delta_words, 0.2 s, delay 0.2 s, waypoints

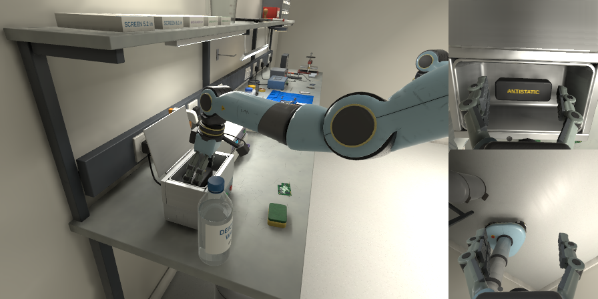R 666 339 851, 0 100 0, 91 0 42, 104. L -52 406 595, -19 98 7, 34 0 94, 102. Camera 1308, 2 47 88, 100 -4 0

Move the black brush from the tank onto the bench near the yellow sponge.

R away 1 L left 2 down 11 away 1 tipaway 0
